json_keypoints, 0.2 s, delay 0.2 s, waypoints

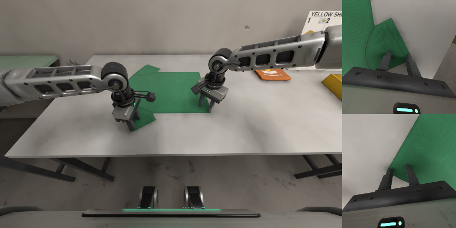R 466 -155 16, 0 0 -100, 70 71 0, 36. L 380 148 16, 0 0 -100, -99 16 0, 39. Base. Head 0 52. Camera 116 0 401, 62 0 -78, 0 -100 0
{"right": {"points": [465.8, -155.1, 136.2, 446.1, -175.0, 16.2, 485.6, -135.2, 16.2]}, "left": {"points": [380.2, 147.8, 136.0, 351.0, 152.8, 16.0, 409.5, 143.1, 16.0]}, "base": [0.0, 0.0, 0.000], "head": [0.001, 0.899]}

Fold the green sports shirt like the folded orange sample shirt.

{"right": {"points": [466.1, -154.9, 132.2, 445.9, -174.8, 12.3, 485.7, -135.3, 12.2]}, "left": {"points": [380.2, 147.8, 130.0, 351.0, 152.8, 10.0, 409.5, 143.1, 10.0]}, "head": [0.003, 0.898]}
